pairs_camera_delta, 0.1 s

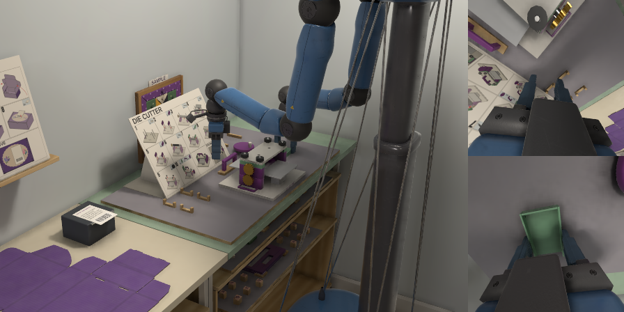R 207 -31 2550, -1 92 39, -87 -20 45, 59. L -60 -10 2166, -1 92 40, -2 40 -92, 38. Base. Camera 1001, 1 -92 -39

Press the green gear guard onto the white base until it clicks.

R: position x=-1 y=-19 z=-10 rotation rx=-2.0 ry=-1.0 rz=+2.3 grip=-10 | L: position x=+15 y=-20 z=+21 rotation rx=+1.0 ry=-1.2 rz=-1.1 grip=+38 | base forward=+0 left=+0 turn_left=+0.0
